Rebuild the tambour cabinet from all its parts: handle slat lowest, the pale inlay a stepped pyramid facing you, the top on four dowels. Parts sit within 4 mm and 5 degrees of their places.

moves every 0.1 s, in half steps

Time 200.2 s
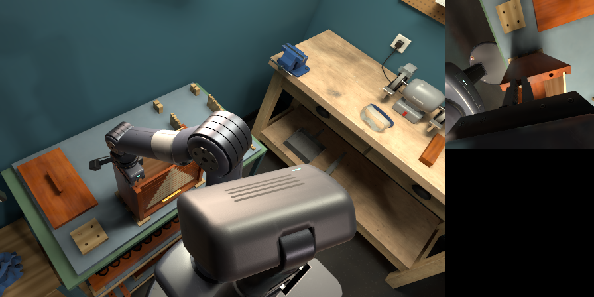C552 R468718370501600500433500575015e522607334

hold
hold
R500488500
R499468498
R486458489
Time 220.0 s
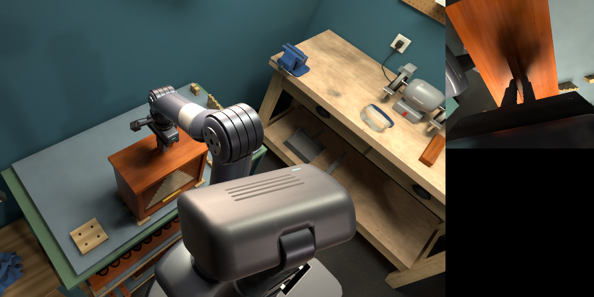C552 R489710400500600499434501575014e528607341

hold
hold
hold
hold
hold
R502488499
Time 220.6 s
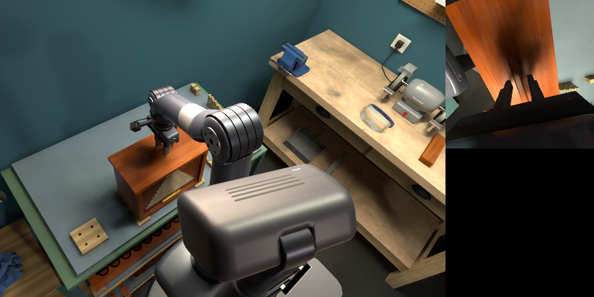C552 R489710400500600499434501575034e528607341

R502468499
R505444496
R512426488
R522422476
R534426464
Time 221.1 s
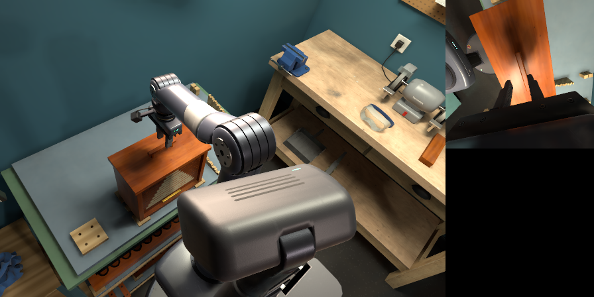C552 R492695397500600499434500575034e534605332

R536440463
R530458470
R518478482
R507490492
R502498499
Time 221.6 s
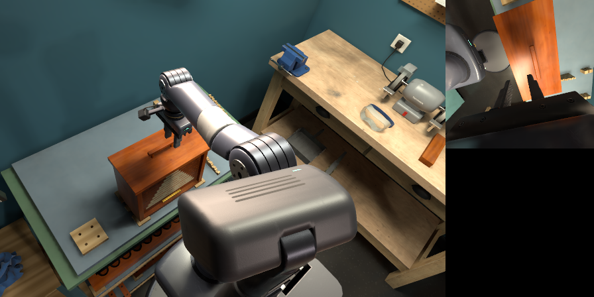C552 R498685390500600499434500575034e541604322

hold
hold
hold
hold
hold
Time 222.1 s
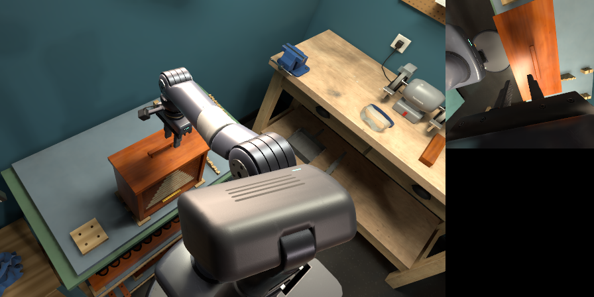C552 R498686390500600499434501575034e541604322

hold
hold
hold
hold
hold
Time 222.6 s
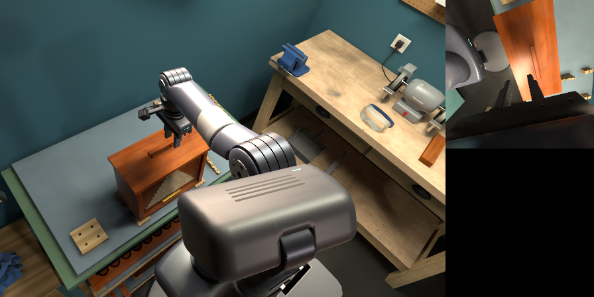C552 R498686390500600499434501575034e541604322

done
